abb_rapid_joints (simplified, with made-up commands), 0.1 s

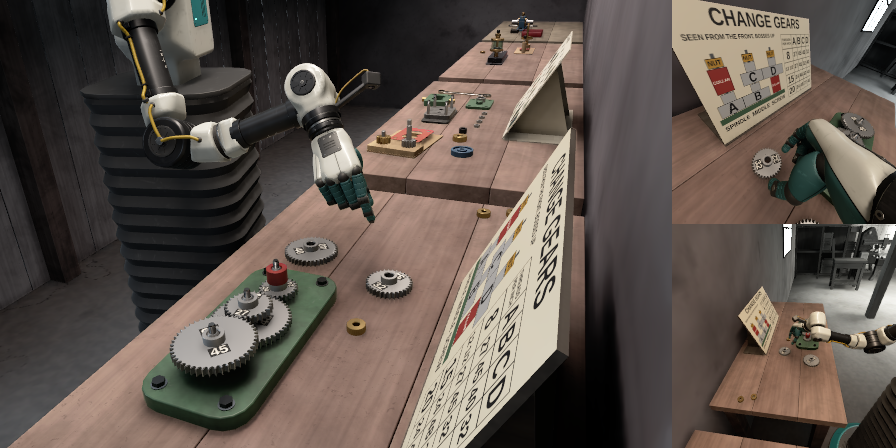R joints 15 24 96 -9 -84 87, 503 -460 990, 40 7 -91, 15 -99 0, 27, tips 15 17 124, 15 76 126, 7 43 74, -10 40 66, -21 39 60. Torso joints 438. Base. Camera 590 -1267 1354, -16 89 -44, 99 16 -3
MoveAbsJ [15.0,24.3,96.5,-9.4,-84.4,87.4], v10, fine, tool0;
g_MoveTo 27.3;
Set_thumb [14.9,17.3,124.2];
Set_index [14.8,75.8,125.5];
Set_middle [6.7,43.4,73.9];
Set_ring [-9.8,40.3,65.7];
Set_little [-21.1,38.7,59.9];
Set_torso [437.9];
Set_base [0.0,0.0,0.0];

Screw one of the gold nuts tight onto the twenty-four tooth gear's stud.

MoveAbsJ [14.3,24.8,97.5,-9.0,-84.8,87.8], v400, fine, tool0;
g_MoveTo 27.2;
Set_thumb [15.4,17.5,124.2];
Set_index [15.5,75.8,125.5];
Set_middle [6.7,43.4,74.0];
Set_ring [-9.8,40.3,64.8];
Set_little [-20.8,38.6,60.0];
Set_base [32.4,4.6,3.0];
